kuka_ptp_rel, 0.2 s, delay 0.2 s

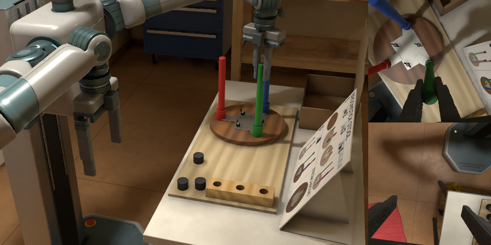R joints 99 81 -66 140 -63 109 -115, 331 -389 330, 0 0 -100, 2 100 1, 128. L joints 101 46 -92 102 99 -94 -56, 602 262 265, 0 0 -100, 93 -38 0, 23. Torso joints 662. Base. Camera 776 -1236 944, -25 83 -50, 96 27 -2

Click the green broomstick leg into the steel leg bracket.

L: PTP_REL {A1 -1.07, A2 0.11, A3 -0.21, A4 0.22, A5 -0.95, A6 0.80, A7 0.06}
L: GRIP(0.0)
